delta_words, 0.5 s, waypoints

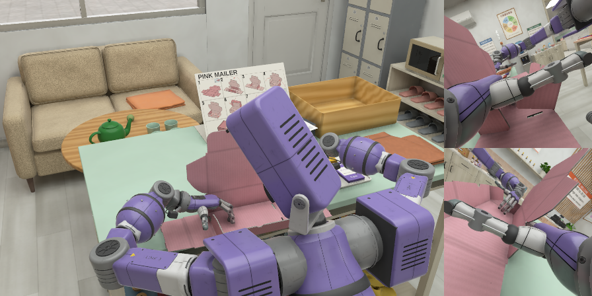R 212 844 1219, -27 96 -4, -95 -27 -14, 96, tips 122 1 31, 28 143 97, 5 150 105, -17 143 100. L -7 853 1046, 47 88 -6, -83 41 -39, 63, tips 122 -1 31, 21 -80 126, 3 -77 123, -14 -89 128. Base. Camera 1679, 0 48 88, 100 1 0

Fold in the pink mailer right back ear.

R right 72 down 7 away 18 cw 8 tipright 1t501500501i498498504m500500500 L left 1 down 15 near 1 tipnear 2 tipleft 1 close 2t500500500i500500500m498506502r501505501 B500500500
